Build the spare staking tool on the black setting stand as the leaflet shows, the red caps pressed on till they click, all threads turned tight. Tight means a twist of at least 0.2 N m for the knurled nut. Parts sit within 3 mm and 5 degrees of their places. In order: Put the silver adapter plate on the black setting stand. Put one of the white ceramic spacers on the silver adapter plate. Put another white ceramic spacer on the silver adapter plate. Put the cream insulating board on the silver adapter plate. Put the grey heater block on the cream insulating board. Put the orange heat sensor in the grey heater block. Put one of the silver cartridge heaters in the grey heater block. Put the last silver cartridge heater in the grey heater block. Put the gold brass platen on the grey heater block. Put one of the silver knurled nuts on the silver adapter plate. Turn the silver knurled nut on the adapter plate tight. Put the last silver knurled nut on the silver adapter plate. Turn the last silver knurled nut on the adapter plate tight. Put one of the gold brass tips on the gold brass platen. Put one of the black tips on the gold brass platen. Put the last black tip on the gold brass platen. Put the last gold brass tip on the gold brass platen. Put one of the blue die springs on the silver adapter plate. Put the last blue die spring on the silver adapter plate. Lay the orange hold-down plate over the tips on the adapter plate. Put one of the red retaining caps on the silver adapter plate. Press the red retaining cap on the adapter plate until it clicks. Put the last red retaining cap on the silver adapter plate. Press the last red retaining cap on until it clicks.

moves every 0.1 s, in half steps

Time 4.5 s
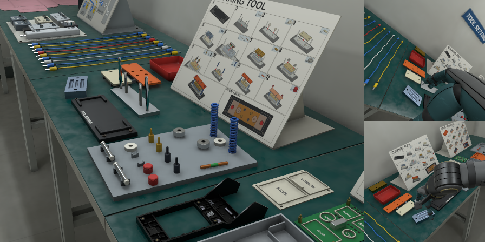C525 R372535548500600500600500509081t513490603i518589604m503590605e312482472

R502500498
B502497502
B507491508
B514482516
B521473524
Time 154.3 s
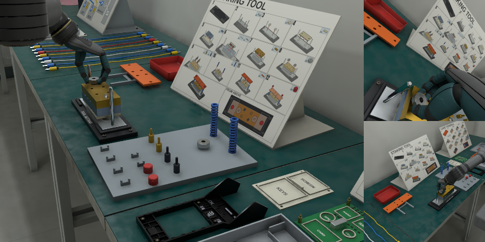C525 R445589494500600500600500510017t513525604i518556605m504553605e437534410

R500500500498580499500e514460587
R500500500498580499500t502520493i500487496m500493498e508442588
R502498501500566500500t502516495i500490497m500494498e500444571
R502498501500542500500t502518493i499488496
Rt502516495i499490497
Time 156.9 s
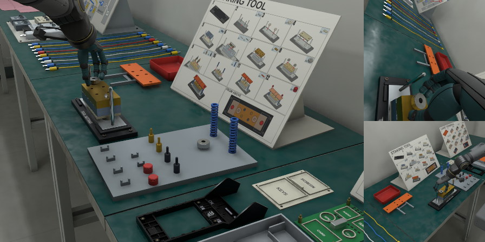C525 R445588494501600500530500595035t513516604i518563605m503563605e426514395

hold
hold
R499500502
R499502502t500503500i500498500m500498500
Rt500508500i500492500m500492500
Rt500504500i500496500m500496500
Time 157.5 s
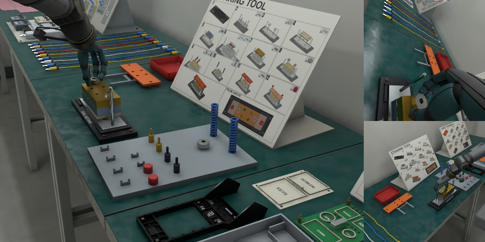C525 R445589494500600500530500595026t513520604i518558605m503559605e427514396

Rt500507499i499496500
Rt500501500m500499500
Rt500503500i500496500m500496500
Rt500498500i501500500
Ri500501500m500496500
Rt500505499i500496499m500499500
Rt501515496i499490497m501497498
Rt502523492i499484495m501494497
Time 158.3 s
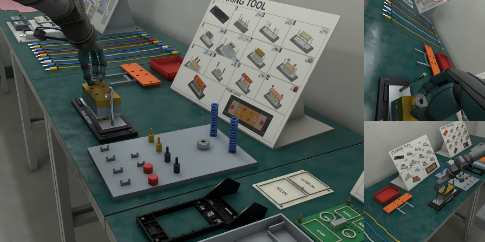C525 R445589494500600500530500595019t513524604i518556605m503555605e427514396

Rt501517495i499489497m500495498
R502500501502504501500
R500500500500524500500i500489497
R500500500500550500500e503490511
R500500500500570500500
R502500501500578500500t503516495i499488496
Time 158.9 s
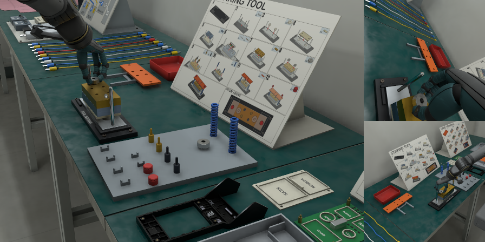C525 R445589494500600500551500586018t511525604i519555605m503555604e427513397

R502498501501582498500t505519493i499486495m501495498
R502498501501582498500t505521493i498485495m501494498
R502498501501582498500t505522492i498484495
R502500501500580500500e530512563
R502500501500580500500t504519493i499486495m500495498
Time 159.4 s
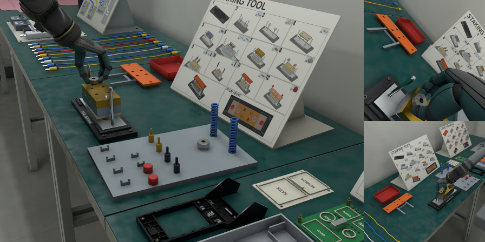C525 R445589494500600500587500549017t512525604i518555605m504554604e432515407

R500500500500580500500t504517495i500487496m500496499
R500500500500580500500t504519493i500486495m500495498
R500500500500580500500t505521492e518516576
R500500500498580499500t505523491i498484494m500494498
R500500500498576499500
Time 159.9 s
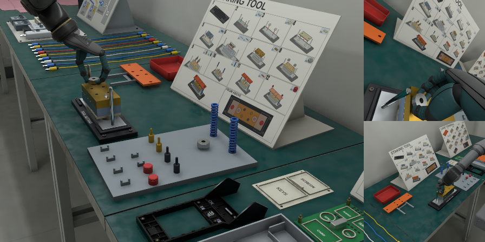C525 R445589494500600500599500486017t511525604i519555605m503554604e436517422

R501498498498554499500e507518548
R501498498500530500500t507522491
hold
R501498498500496500500
hold
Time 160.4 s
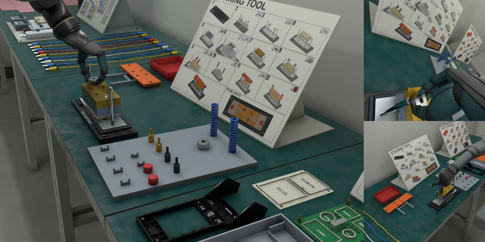C525 R445589494500600500593500464017t511525604i518555605m503554605e437520428

hold
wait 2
Rt505516494i499488496m501496498
R501496498t501505499i500497499m500499500
Rt500499500i500501500m500501500
R500496500500496500500t500499500i500501500m500501500
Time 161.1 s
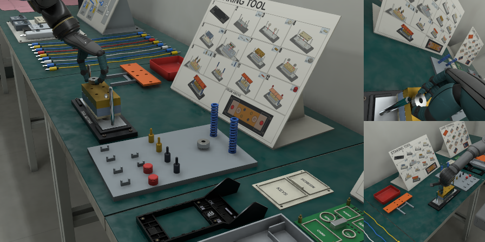C525 R445588494500600500594500466020t511523604i518556605m503555605e437519427

R500496500500466500500t500499500i500502500m500502500
R500498500500430500500t500498500i500502500m500503500
R501498498500404500500t501493500i500506500m500507500e483480414
R499498498500394500500t501493500
R501498498500390500500t501495500
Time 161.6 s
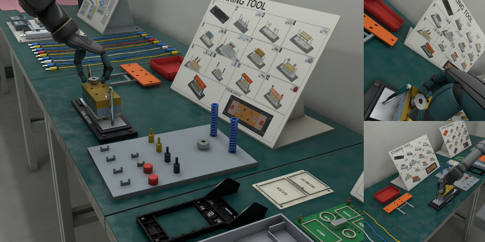C525 R445588494500600499598500520033t512517604i518562605m503562605e435516416

R500498500502388501500i500501500
R500498500502388501500e462498408
R499500498502388501500
R499500498502390501500
R502498499502396501500e477494464
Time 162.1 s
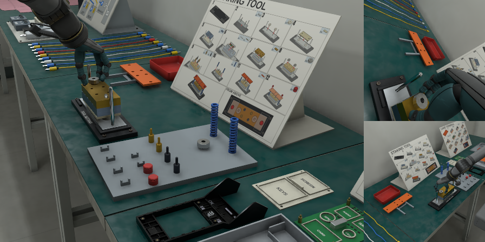C525 R445589494500600498553501585034t512516604i518563605m503563605e428514398

R506496502504426501500
R505496504504460499500
hold
hold
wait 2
R501502498
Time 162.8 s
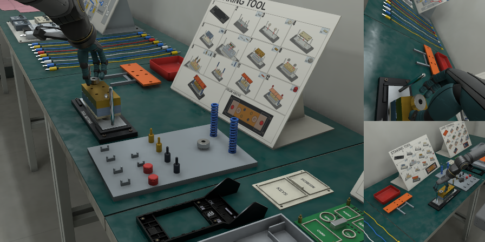C525 R445588494501600500531500595034t512516604i518563605m503563605e426514396

Rt501502500i500497500m501498500
R501504498t501508500i500491500m501492500
Rt501502500i500498500m500499500
Rt501510499i500494499m500497500
Rt500502501i500496500m500497500
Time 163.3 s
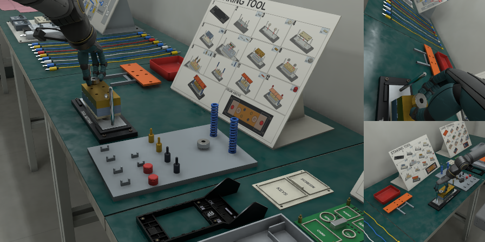C525 R445589494501600500531500595025t513521604i518558605m503559605e426514396

Ri500495500
Rt499497500i500501500m500495500
Rt500505499i500496499m500499500
Rt501515496i499490497m500497499
Rt502519494i499487496m500496498
R500498500500504500500m500495498
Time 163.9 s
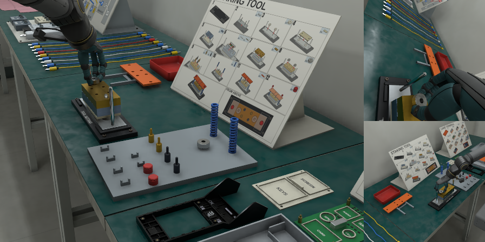C525 R445589494501600500531500595018t513524604i517555605m503555605e426514396

R500498500499526502500t502517495i500487496m500494498
R500500500499550502500t502516495e502486513
R500500500500570500500m500495498
R502498501501578498500t504518495i499486496m500494498
R502498501501580498500t506520493i498485495m501493497
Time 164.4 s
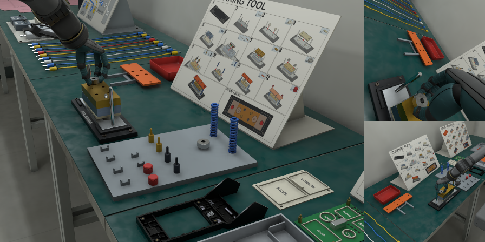C525 R445589494500600499565500576018t509524604i519554605m503555605e427512399

R502498499501582498500t508522492i498484494m501491497
R503498497500582500500t508524491i498484494e528512554
R504498495500580500500t506523491i498485494m500490496
R501500498500482500500
hold
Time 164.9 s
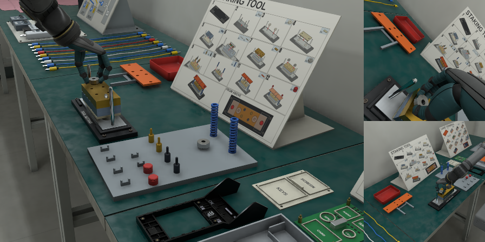C525 R445589495500600500586501551016t512525604i518552605m503556605e432514407

R502498494
hold
hold
R501498496500520500500
R501500496500544500500
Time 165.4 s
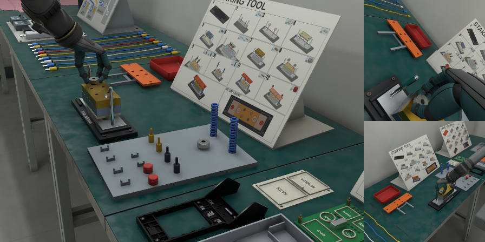C525 R445589494500600500583500556016t514526604i518553605m503555605e430513404

R501500496500562500500
R501500496500570500500
R504500495500572500500
R501500498500480500500e495502482
hold
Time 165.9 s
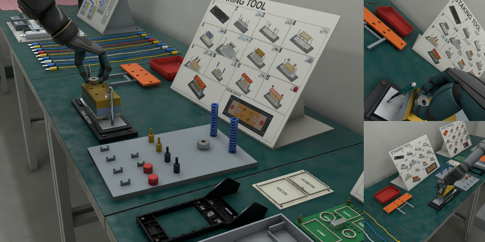C525 R445589495500600500594500533016t511525604i518551605m503556605e434514413

R500498494
hold
hold
R501498498500512500500
R501498498500526500500
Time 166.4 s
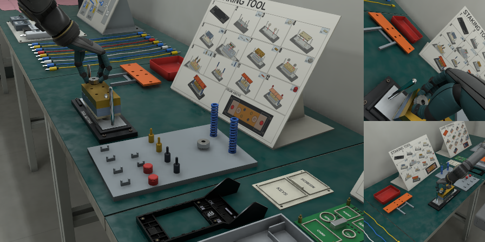C525 R445589495501600501592499540016t513525604i517552605m503556605e432514408

R501500498500526500500
hold
hold
hold
hold
R501498496499514502500
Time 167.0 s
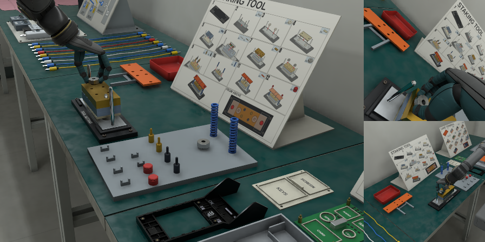C525 R445589495501600501595499532016t511526604i517552605m503556605e433514411

R501498496499526502500
R501500496499526502500
Rt507522491i499487495m500488495
R501500496498508499500
hold
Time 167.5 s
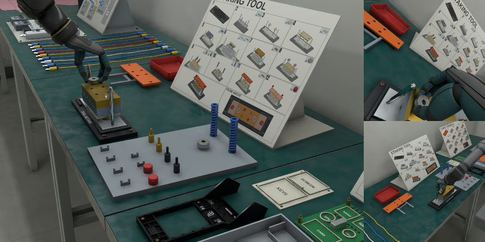C525 R445589495500600501598499520016t510526604i518551605m503557605e434514415

R501498498500500500500t509522491
hold
hold
hold
hold
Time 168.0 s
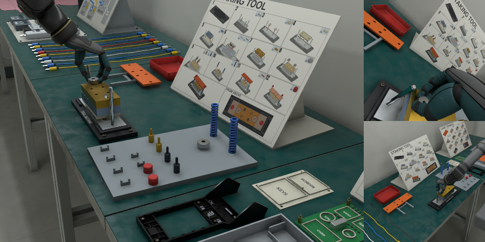C525 R445589496501600501598499520009t518531602i517549604m503556605e434514415

Rt499516494i500488495m501486494
Rt495510497i500489496m501492498
Rt495506498
Rt494501500i500496498m501496499
R498498493t493488504i500507501m500503500
R498496493t492477505i500516502m500509500
